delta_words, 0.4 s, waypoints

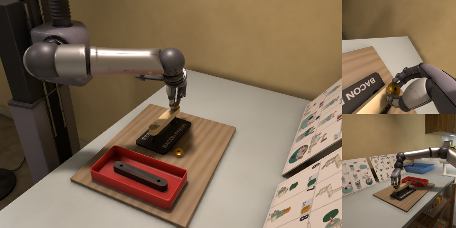R 21 466 777, 0 100 -2, 28 2 96, 22, tips 12 23 104, 20 57 105, 5 58 105, -9 34 52. Base. Camera 559, 1 54 84, 100 -3 0

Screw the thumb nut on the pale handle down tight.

R down 1 away 3 tipaway 1 cw 59 tipright 1 close 15t502510498i499493499m500493498r500501497 B500500500
